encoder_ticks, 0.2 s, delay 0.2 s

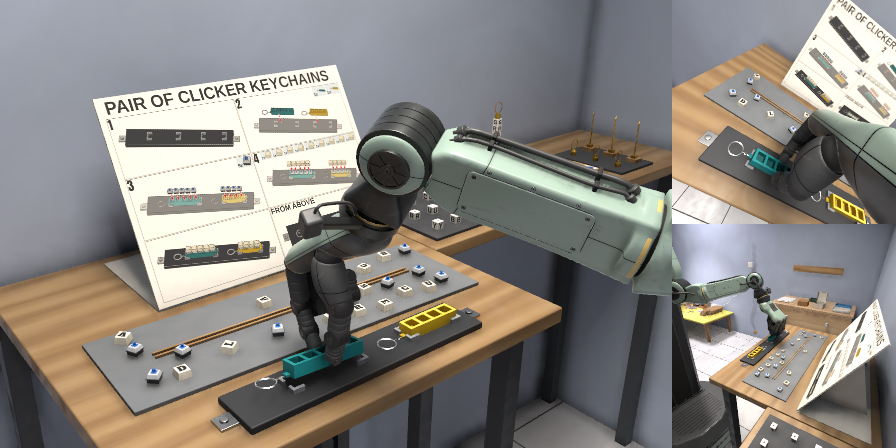R joints -39 3 102 -15 -80 37, 478 291 47, -14 5 -99, 99 5 -14, 7, tips 19 38 149, 21 73 150, 8 54 75, -14 51 68. Torso joints 727. Base. Camera -148 647 486, 80 -47 -38, -51 -86 0
1601,2088,3204,1880,1137,2467,7,19,38,149,21,73,150,8,54,75,-14,51,68,727,0,0,2048

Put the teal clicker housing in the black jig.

1604,2088,3193,1883,1145,2474,0,20,50,145,23,61,146,8,54,75,-14,51,68,727,0,0,2048
